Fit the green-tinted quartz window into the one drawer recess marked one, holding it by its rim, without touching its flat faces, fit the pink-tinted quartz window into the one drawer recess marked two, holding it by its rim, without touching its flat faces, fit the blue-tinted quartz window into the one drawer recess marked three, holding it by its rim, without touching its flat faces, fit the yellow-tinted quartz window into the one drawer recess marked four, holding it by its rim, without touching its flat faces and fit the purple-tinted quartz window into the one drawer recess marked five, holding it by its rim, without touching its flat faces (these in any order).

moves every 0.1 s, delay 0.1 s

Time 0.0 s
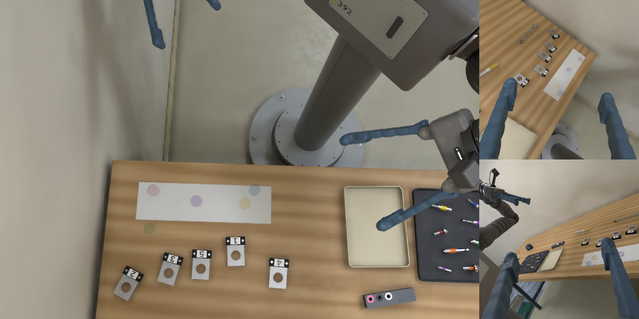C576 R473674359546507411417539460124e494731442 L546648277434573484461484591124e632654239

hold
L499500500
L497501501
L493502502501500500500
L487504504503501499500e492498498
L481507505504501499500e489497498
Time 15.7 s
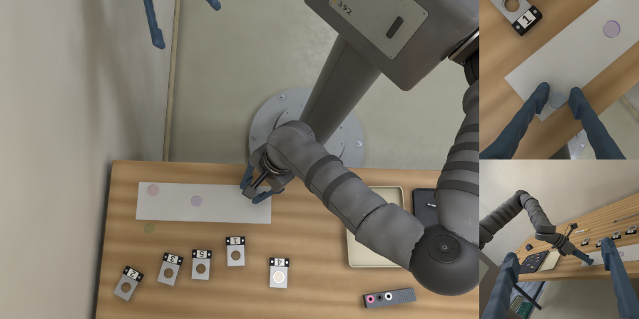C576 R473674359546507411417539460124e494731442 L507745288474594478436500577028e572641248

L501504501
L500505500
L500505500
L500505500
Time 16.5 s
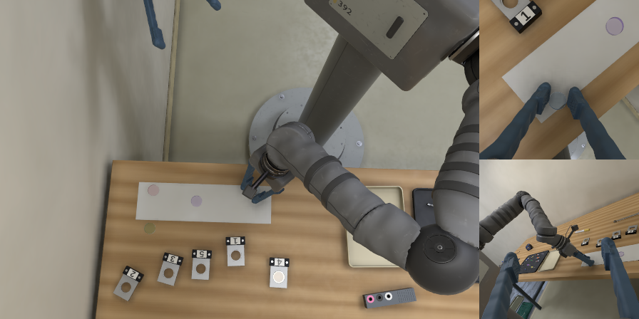C576 R474674359546507411417539460124e494731442 L507748288474594478436500577027e571643248

hold
L500509501
hold
hold
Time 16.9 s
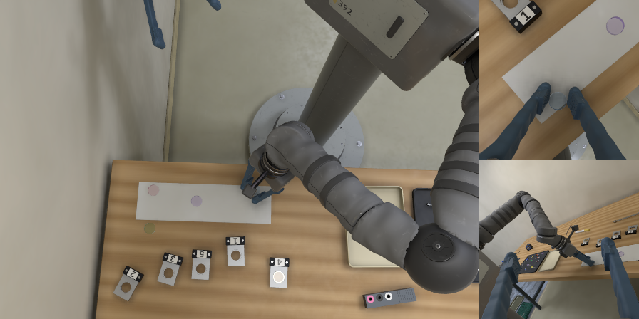C576 R474674359546507411417539460124e494731442 L507748288474594477436501577027e571643249

L500509501501500501496
hold
hold
hold
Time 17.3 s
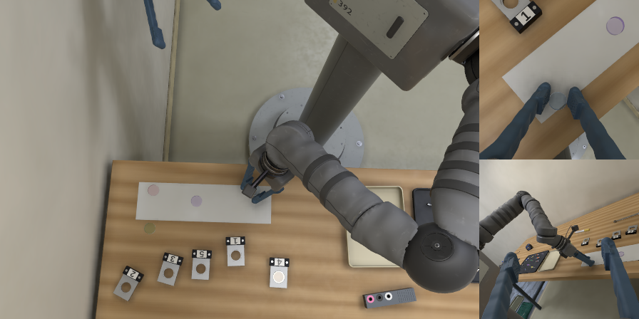C576 R474674359546507411417539460124e494731442 L507748288474594477436501577027e571643249

L500504501e501501499
L500496501e502495499
L497490498e504491499
L493486494
L485485485499499501500
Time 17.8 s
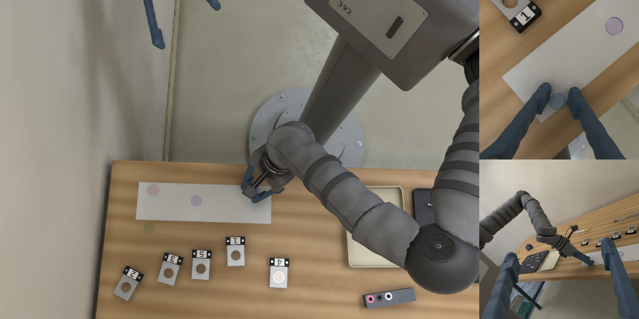C576 R473674359546507411417539460124e494731443 L507745287473594478436500577026e572641248

L477487477498498502500
L469489469497497503500
L462491462496497504500
L457492457495497505500e494499503
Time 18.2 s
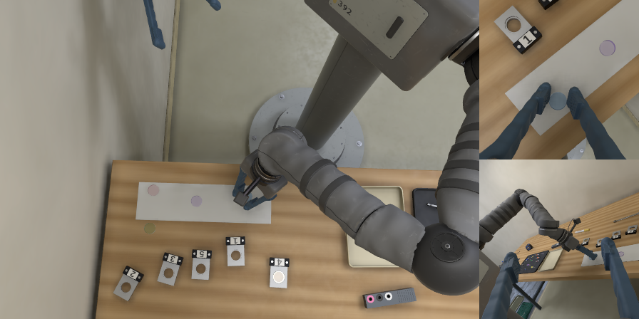C576 R473674359546507411417539460124e494731442 L499742280472593475434500575026e572640249

L455494455495497505500e491502505
L454495454495497506500e489504506
L454497454495497506500
L454498453495497506500
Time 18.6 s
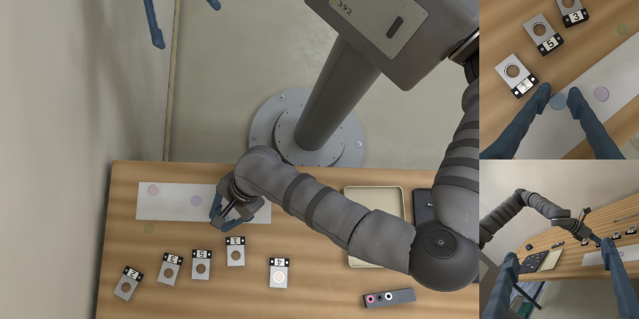C576 R473674359546507411417539460124e494731442 L485740266468590469431500573026e568641250

L454499454495497505500
L453500454495497505500
L453502454495496506500
L457503457495497505500
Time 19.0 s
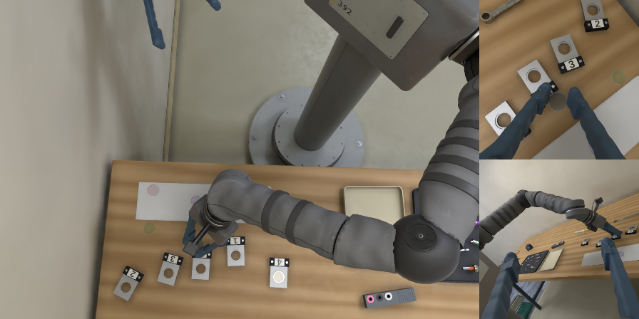C576 R473674359546507411417539460124e494731442 L469740250465586464429500570026e562646253

L463505463496498504500
L471506471497499503500
L479507480
L487506487
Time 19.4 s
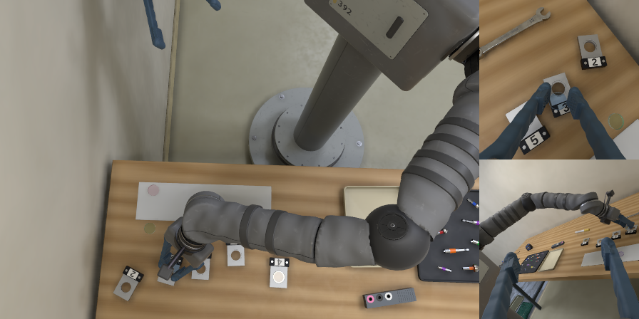C576 R473674359546507411417539460124e494731442 L457742239463584460427500568026e557653257

hold
hold
L499501500
hold
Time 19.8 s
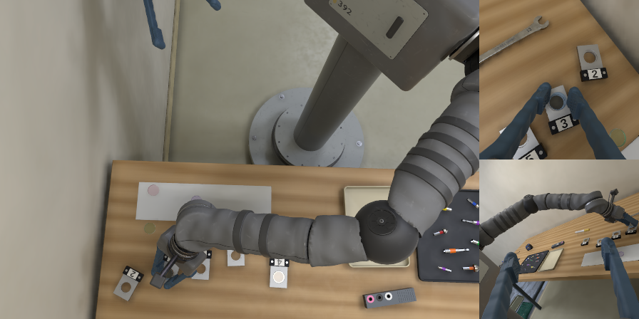C576 R473674359546507411417539460124e494731442 L455743236462583459427500568026e556654258

hold
L501503500
L502505500
L502506500
L501505500
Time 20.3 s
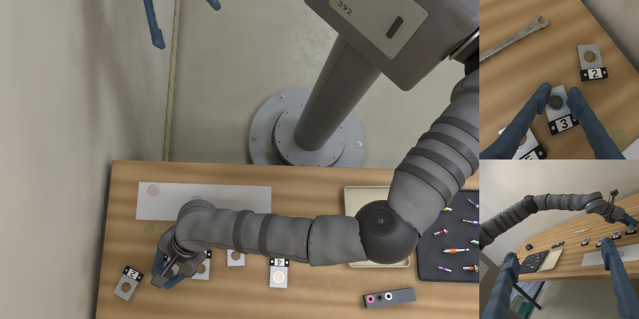C576 R473674359546507411417539460124e494731442 L455744236462583459427500568026e556655258

L500504500e498499501
L500503500
hold
L501501501
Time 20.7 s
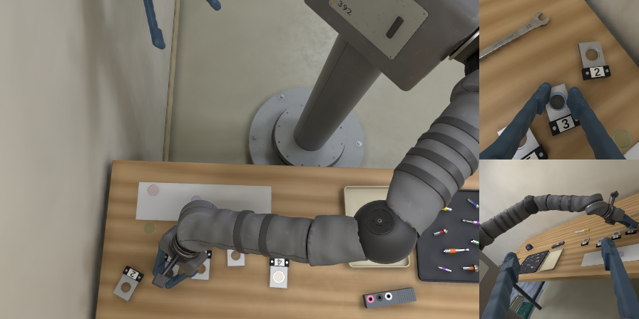C576 R473674359546507411417539460124e494731442 L455745236462583459427500568026e556655259

L502500502
L502500502
hold
hold
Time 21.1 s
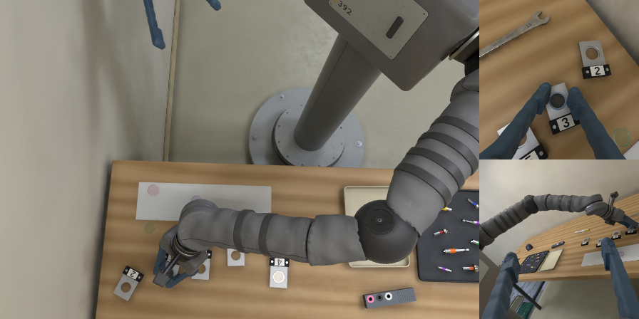C576 R473674359546507411417539460124e494731442 L456745237462583459427500568026e556655258

hold
L500500500500500500505
hold
hold
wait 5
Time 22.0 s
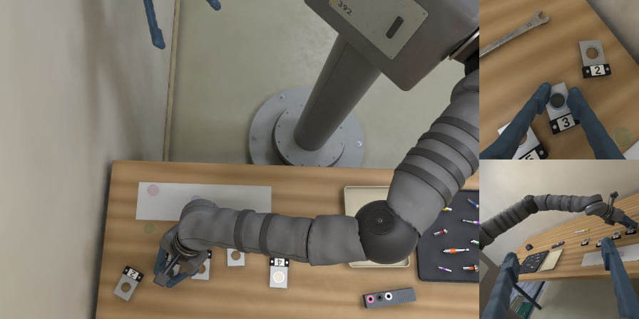C576 R473674359546507411417539460124e494731442 L456745237462583459427500568030e556655258

L500498500
L500494500
L499489503
L496487509501500499500
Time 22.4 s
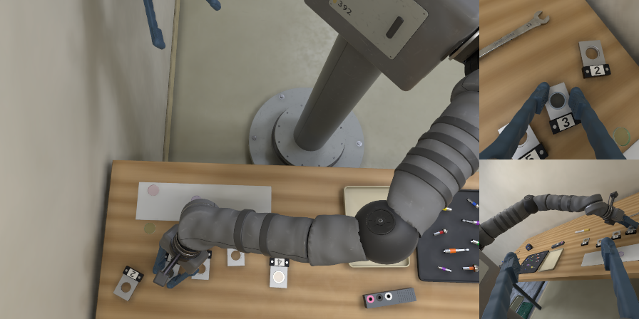C576 R473674359546507411417539460124e494731442 L456744237462583459427500568031e556654258

L490488519503500498500
L484490530504501496500
L479494539505501495500
L475499547506502494500
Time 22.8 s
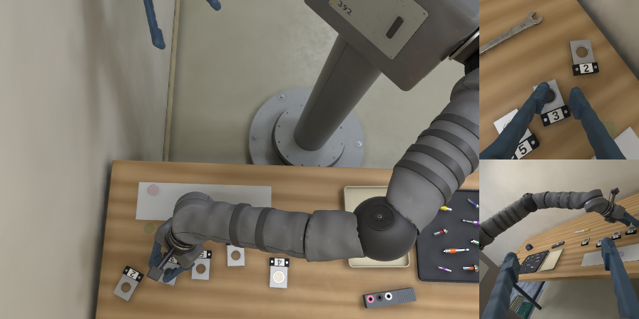C576 R473674359546507411417539460124e494731442 L453740243464585462427500569031e552652262

L475504548506502494500
L477509544505502495500
L482511534504501496500
L488512524
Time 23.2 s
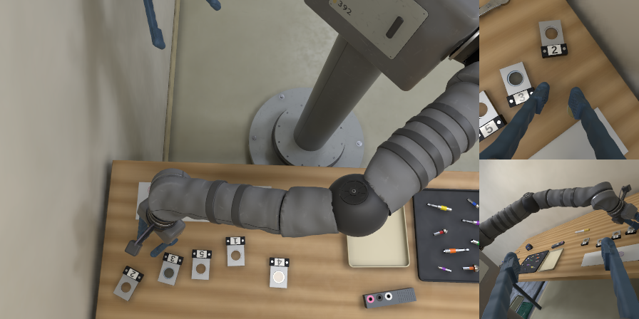C576 R473674359546507411417539460124e494731442 L445742258469589468429500570031e542655272

L493510514502500499500
hold
hold
hold
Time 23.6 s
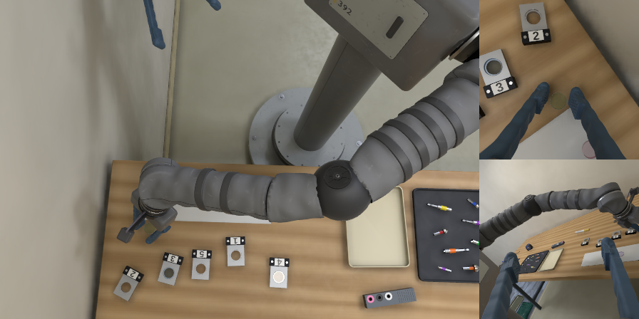C576 R473674359546507411417539460124e494731442 L442745263470591470429500570031e540657275

hold
L500504500500500500495
L500507500
L500508500
L499507500
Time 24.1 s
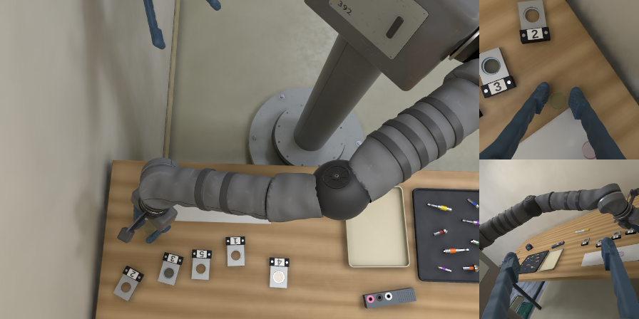C576 R473674359546507411417539460124e494731442 L442746263470591470429500570029e540658276

L499506500
L500506501
L500507500
L500509500
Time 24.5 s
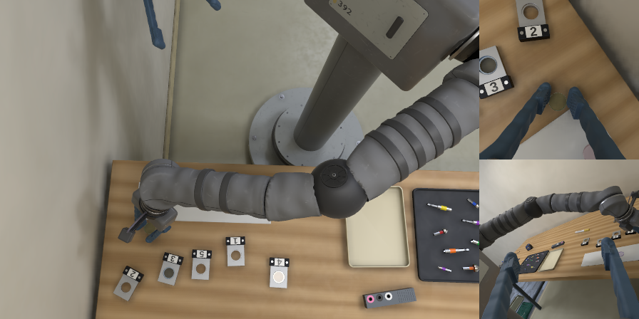C576 R473674359546507411417539460124e494731442 L442748263470591470429500570026e540659276

hold
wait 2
L500509500500500500497
hold
hold
